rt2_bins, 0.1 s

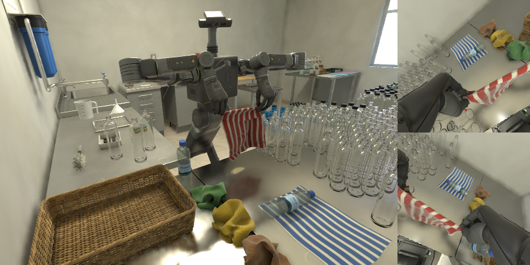R 320 -221 330, -24 18 -95, 95 -14 -27, 0, tips 14 55 120, 19 61 128, 4 47 123, -12 47 121, -27 49 109. L 368 -11 311, -27 0 -96, -95 13 27, 0, tips 14 -41 122, 20 -52 126, 3 -50 126, -13 -47 122, -28 -49 109. Base. Camera 1023 -813 604, -77 52 -38, 57 82 -4

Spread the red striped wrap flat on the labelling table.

0 131 127 123 128 125 126 255 128 128 128 128 128 128 128 128 128 128 128 128 128 128 128 130 127 124 128 125 128 255 128 128 128 128 128 128 128 128 128 128 128 128 128 128 128 128 128 128
